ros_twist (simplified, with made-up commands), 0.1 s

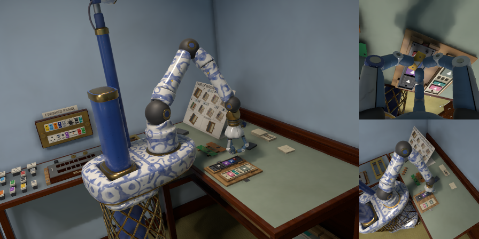R 397 -101 58, 0 1 -100, -26 -96 -1, 18, tips 0 -19 133, 13 8 132, -14 9 132. Base. Camera -516 -1142 760, 48 81 -34, 83 -55 -13

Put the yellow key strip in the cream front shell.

twist: {linear: {x: -0.022, y: -0.025, z: 0.007}, angular: {x: 0.00, y: 0.01, z: -0.35}}
gripper: {position: 0.003}
thumb: {thumb_x: 0.000, thumb_y: 0.000, thumb_z: 0.000}
index: {index_x: 0.000, index_y: 0.000, index_z: 0.000}
middle: {middle_x: 0.000, middle_y: 0.000, middle_z: 0.000}
cmd_vel: {linear: {x: 0.000, y: 0.000}, angular: {z: 0.00}}
